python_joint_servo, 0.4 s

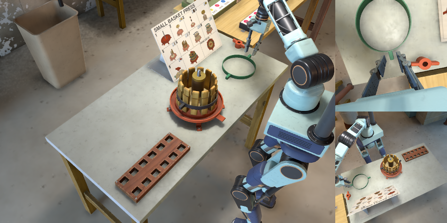R joints 37 67 -37 75 48 64 -166, 356 -454 55, 4 20 -98, 98 -18 0, 36. Torso joints 408. Base. Camera 38 987 1176, 33 -56 -76, -87 -50 -1
arm.servo_j([0.644, 1.162, -0.647, 1.307, 0.833, 1.125, -2.890])
arm.gripper.move(0.036)
torso.move(0.408)
base.move(0.000, 0.000, 0.000)

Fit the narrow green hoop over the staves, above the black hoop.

arm.servo_j([0.647, 1.220, -0.642, 1.290, 0.870, 1.096, -2.907])
arm.gripper.move(0.000)
